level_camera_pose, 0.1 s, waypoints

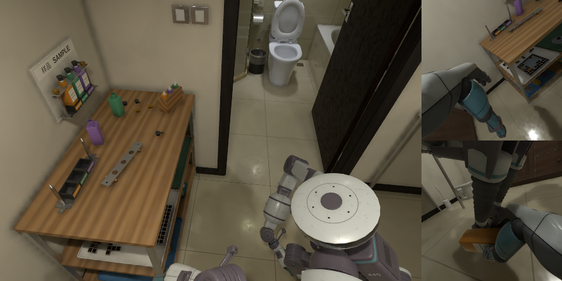R 527 1611 568, 76 64 -9, -6 -7 -100, 45, tips 22 23 153, 34 88 155, 9 88 155. L -70 855 234, 0 100 0, 95 0 -31, 119, tips 21 14 152, 30 -130 154, 6 -130 154. Base. Camera 1761, 1 70 71, 100 -1 0
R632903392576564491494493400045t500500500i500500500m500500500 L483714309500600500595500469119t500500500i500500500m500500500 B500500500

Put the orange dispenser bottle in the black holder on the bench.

R616893396576564491494493400030t501518497i499491498m500490498 L482714309500600500595500469119 B501500500
